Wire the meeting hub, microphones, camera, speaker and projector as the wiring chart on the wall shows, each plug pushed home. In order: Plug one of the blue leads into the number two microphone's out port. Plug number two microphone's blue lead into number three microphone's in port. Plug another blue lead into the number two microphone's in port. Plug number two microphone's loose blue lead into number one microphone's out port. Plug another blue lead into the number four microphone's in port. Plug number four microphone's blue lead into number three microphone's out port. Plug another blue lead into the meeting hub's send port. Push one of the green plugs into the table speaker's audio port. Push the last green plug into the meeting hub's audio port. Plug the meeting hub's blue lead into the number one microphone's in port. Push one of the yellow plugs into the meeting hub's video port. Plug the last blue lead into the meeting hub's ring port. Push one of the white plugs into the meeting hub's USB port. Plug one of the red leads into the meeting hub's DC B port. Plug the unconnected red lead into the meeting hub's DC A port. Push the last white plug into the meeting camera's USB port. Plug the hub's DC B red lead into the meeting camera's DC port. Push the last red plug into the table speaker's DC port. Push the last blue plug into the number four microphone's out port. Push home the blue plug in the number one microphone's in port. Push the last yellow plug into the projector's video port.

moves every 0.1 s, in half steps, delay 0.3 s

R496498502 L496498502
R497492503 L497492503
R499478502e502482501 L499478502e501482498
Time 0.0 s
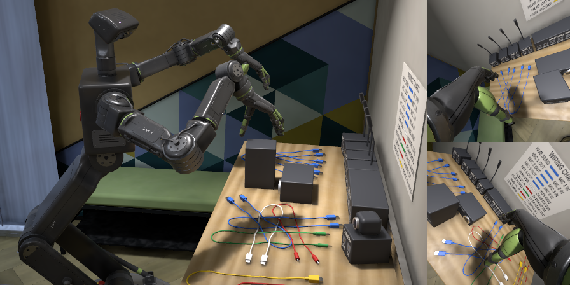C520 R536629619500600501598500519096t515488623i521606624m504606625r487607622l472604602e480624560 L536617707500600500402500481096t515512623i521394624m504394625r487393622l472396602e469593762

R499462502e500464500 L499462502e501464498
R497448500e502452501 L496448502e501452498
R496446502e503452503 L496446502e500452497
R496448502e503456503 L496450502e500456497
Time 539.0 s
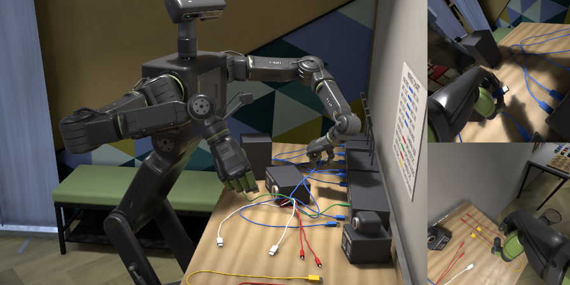C520 R525628518546584529519523404008t518531606i518564608m506544574r490540566l479539560e422598529 L595677663511597519583502445005t519468607i518442609m506455563r490458556l478458551e587598699

L507506565502508501500
L509508563
L509508563501502498500
L509508563500502500500
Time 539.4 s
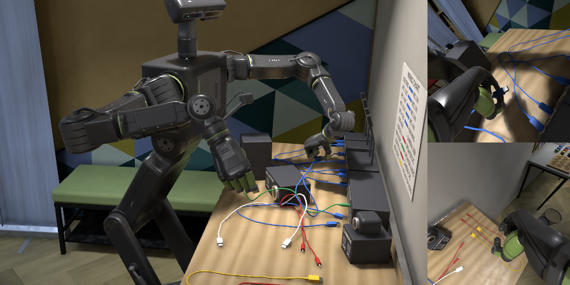C520 R525628518546584529519523404008t518531606i518564608m506544574r490540566l479539560e422598529 L597678677513598518577501436004t519468607i518442609m506455563r490458556l478458551e586597710

L509508563500504500500
L509508563
L509508563500502500500e486494538
L509508563500502500500e485494535
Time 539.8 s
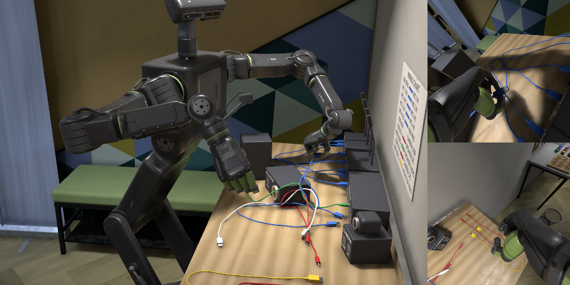C520 R525628518546584529519523404008t518531606i518564608m506544574r490540566l479539560e422598529 L599680690513597518575502434004t519468607i518442609m506455563r490458556l478458551e584596720

L510508562
L509510563500502500500
L509508563500504500500
L509508563
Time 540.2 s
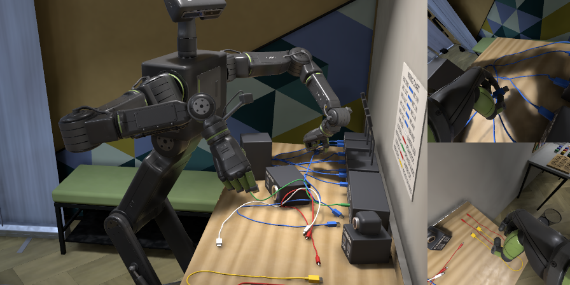C520 R525628518546584529519523404008t518531606i518564608m506544574r490540566l479539560e422597529 L601682703514597518574502433005t519468607i518442609m506455563r490458556l478458551e581596728

L507506562498502499500
L505506552
L504504541501502498500
L503502521
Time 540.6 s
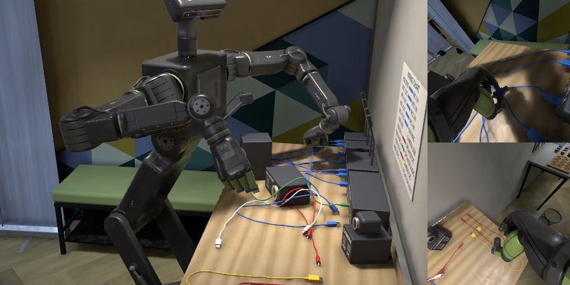C520 R525628518546584529519523404008t518531606i518564608m506544574r490540566l479539560e422597529 L603684716514597518573502431005t519468607i518442609m506455563r490458556l478458551e577596736

L501500508
hold
hold
hold
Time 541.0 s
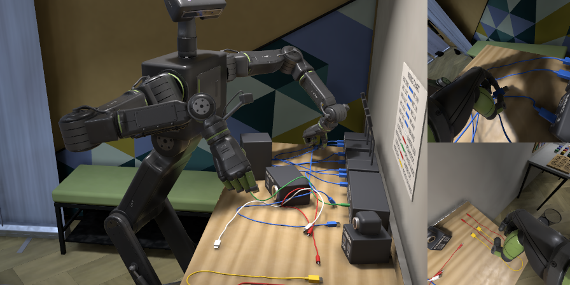C520 R525628519546584529519523404008t518531606i518564608m506544574r490540566l479539560e422597529 L604685725514597518572502431005t519468607i518442609m506455563r490458556l478458551e575596741

hold
L504504514500498500500
L509512526500496500500
L512516532499496502500
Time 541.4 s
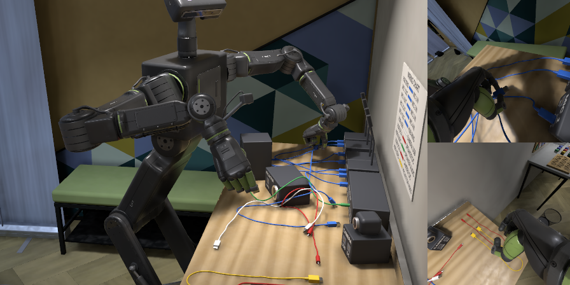C520 R525628518546584529519523404008t518531606i518564608m506544574r490540566l479539560e422597529 L604685725514597518572502431005t519468607i518442609m506455563r490458556l478458551e575596741

L512516535498494499500e492514509
Re500502500 L514516539498494499500e492520512
L513516543500494500500e493516508
L512514545e493510508
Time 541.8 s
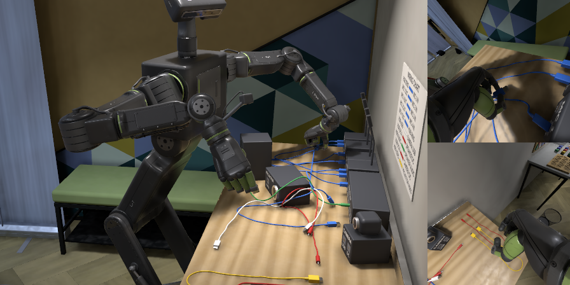C520 R525628518546584529519523404008t518531606i518564608m506544574r490540566l479539560e422597529 L607688729513598518574502432005t519468608i518442609m506455563r490458556l478458551e574597741

L510510546501498498500
L509508548
L506504551500498500500
L507504553
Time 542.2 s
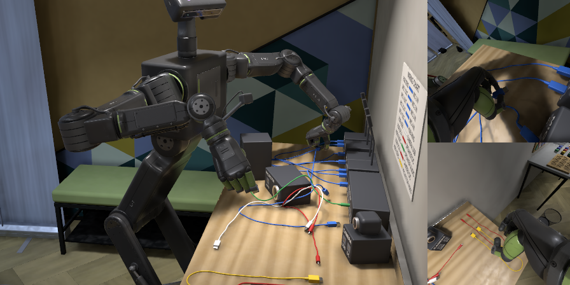C520 R525628518547584529519523404008t518531606i518564608m506544574r490540566l479539560e421597529 L609691736513598518576502435005t519468608i518442609m506455563r490458556l478458551e573600743

L505504555
L506502548
L505500544
L504500538
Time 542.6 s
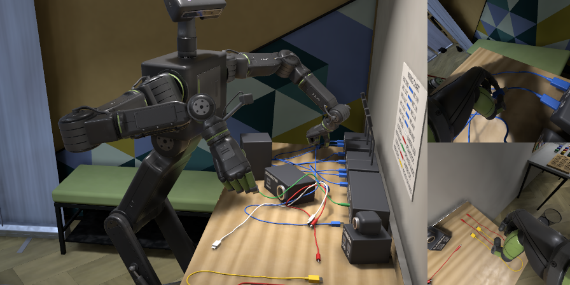C520 R525628518546584529519523404008t518531606i518564608m506544574r490540566l479539560e422597529 L611692745513597518577502436005t518468608i518442609m506455563r490458556l478458551e571601745

L504500535
L502500525
L498500517
hold
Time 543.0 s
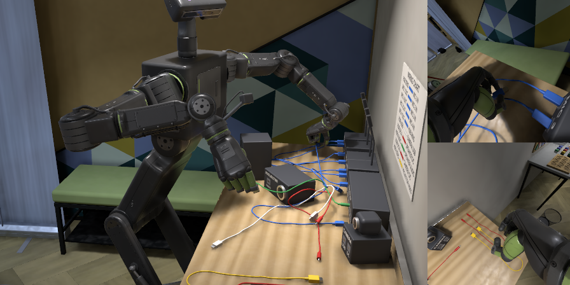C520 R525628518546584529519523404008t518531606i518564608m506544574r490540566l479539560e422597529 L612692752513598518577502436005t519468608i518442609m506455563r490458556l478458551e570601747

hold
hold
hold
hold
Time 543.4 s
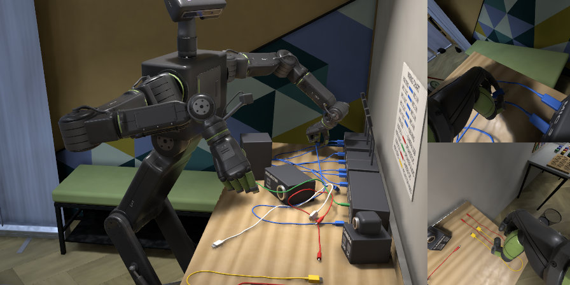C520 R525628518546584529519523404008t518531606i518564608m506544574r490540566l479539560e421597529 L612692754513597518577502436005t519468608i518442609m506455563r490458556l478458551e569601747

hold
L493500496500514500500
L488500487500530500500
L484500476500544500500e479500524
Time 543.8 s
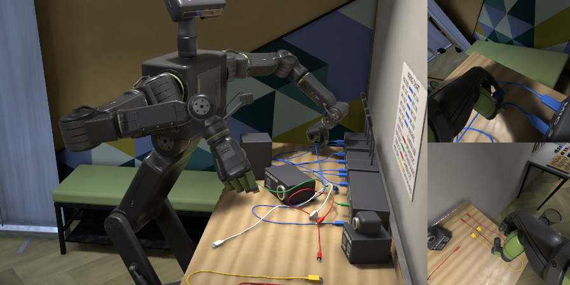C520 R525628518546584529519523404008t518531606i518564608m506544574r490540566l479539560e422597529 L612692755513597518577502436005t519468608i518442609m506455563r490458556l478458551e569601748

L481500467498550499500
L479500463498554499500
L479500463500556500500
L479502463500556500500
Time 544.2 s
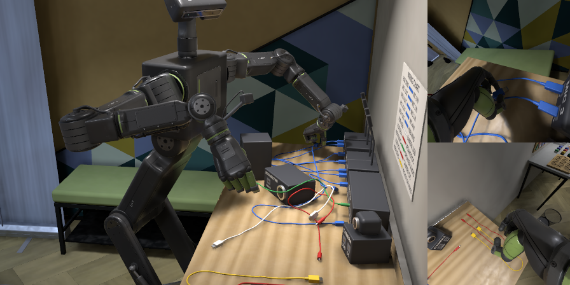C520 R525628519546584529519523404008t518531606i518564608m506544574r490540566l479539560e422597529 L610693751517597515559502420005t518468608i518442609m506455563r490458556l478458551e567601751

L479502466500554500500
L481510470498548499500
L483518474498544499500
L484524481500534500500
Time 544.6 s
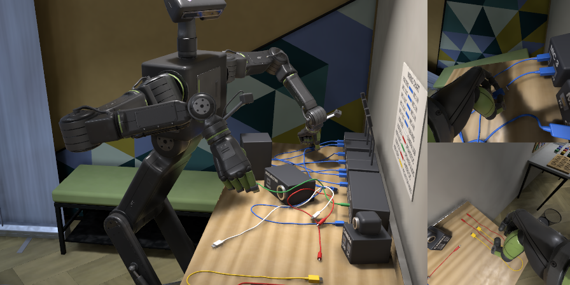C520 R525628519546584529519523404008t518531606i518564608m506544574r490540566l479539560e422598529 L606693743521598507522502403005t518468608i518442609m506455563r490458556l478458551e562600756

L488526487500526500500
L491524492500516500500
L495520496
L498510499500502500500
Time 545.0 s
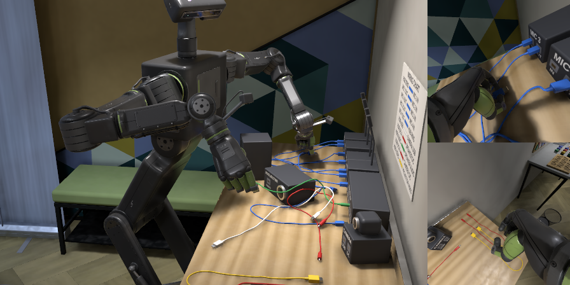C520 R525628519546584529519523404008t518531606i518564608m506544574r490540566l479539560e422598529 L602698737522598500493502400005t518468608i518442609m506455563r490458556l478458551e559601758

hold
hold
hold
hold
